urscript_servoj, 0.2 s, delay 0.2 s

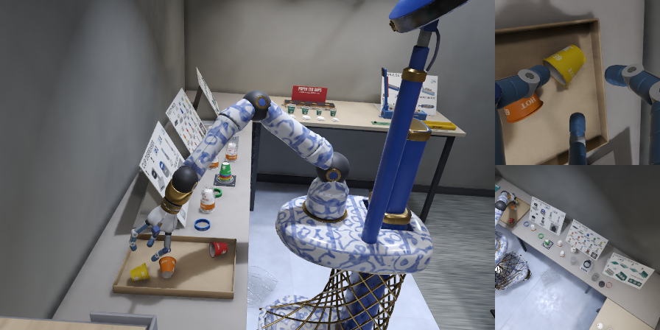R joints 7 50 44 94 114 -30 -74, 635 247 114, 44 21 -88, 77 -59 24, 60, tips 0 -38 146, 33 19 147, -33 19 146. Torso joints 544. Base. Camera 359 1110 877, -1 -89 -46, -100 -3 7
servoj([0.1229, 0.8654, 0.7643, 1.6341, 1.9863, -0.5242, -1.2955])
rq_move(148)
set_thumb([0.000, -0.038, 0.146])
set_index([0.033, 0.019, 0.147])
set_middle([-0.033, 0.019, 0.146])
set_torso([0.544])
set_base([0.000, 0.000, 0.0000])

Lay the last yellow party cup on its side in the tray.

servoj([0.0810, 0.9772, 0.7323, 1.5448, 1.9405, -0.5033, -1.3238])
set_base([0.000, 0.000, -0.0001])
